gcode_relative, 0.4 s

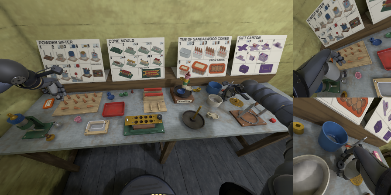R 599 -651 19, 0 0 -100, 86 -51 0, 32, tips 15 22 125, 23 69 126, 7 70 125, -10 40 66, -22 39 60. L 522 377 209, 1 0 -100, -95 -32 0, 22, tips 15 -29 124, 24 -65 126, 6 -66 125, -10 -40 66, -21 -39 59. Base. Camera 131 -8 549, 71 -7 -70, -10 -100 0

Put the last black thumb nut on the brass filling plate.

T1 G91 G1 X0.4 Y-0.1 Z-0.4 A0.0 B0.0 C0.0 S9.0
T1 M100 (thumb) -0.1 3.9 -0.4
T1 M100 (index) 0.1 -4.6 -0.4
T1 M100 (middle) 0.0 -6.1 0.0
T2 G91 G1 X0.0 Y0.0 Z0.0 A0.0 B0.0 C0.0 S22.3
